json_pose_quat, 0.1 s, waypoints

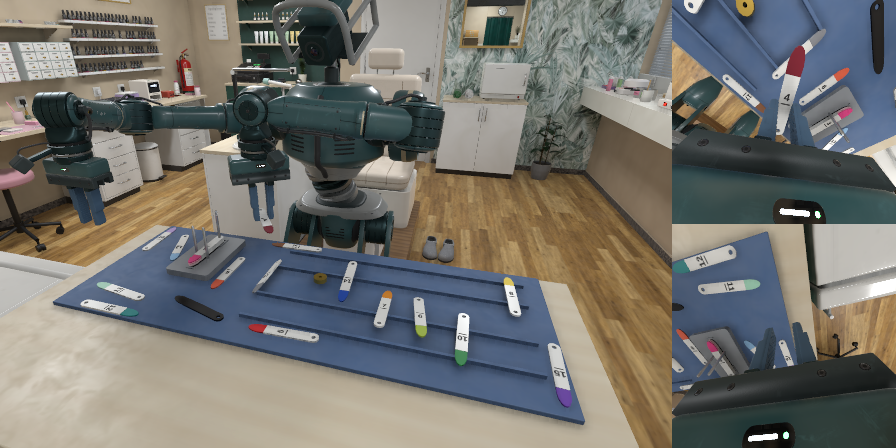R 536 -351 126, -1 0 -100, -1 -100 0, 25. L 427 -28 129, 0 0 -100, 58 -81 0, 17. Base. Camera 1073 310 442, -87 -25 -43, -27 96 0
{"right": {"position": [0.536, -0.351, 0.126], "rotation": [0.002, -1.000, 0.005, 0.003], "gripper": 0.025}, "left": {"position": [0.427, -0.028, 0.129], "rotation": [0.002, -0.952, -0.307, 0.001], "gripper": 0.017}, "base": [0.000, 0.000, 0.000]}

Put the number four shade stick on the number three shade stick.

{"right": {"rotation": [-0.001, -1.000, 0.010, -0.003]}, "left": {"position": [0.430, -0.115, 0.131], "rotation": [-0.002, -0.994, -0.105, 0.002], "gripper": 0.000}}
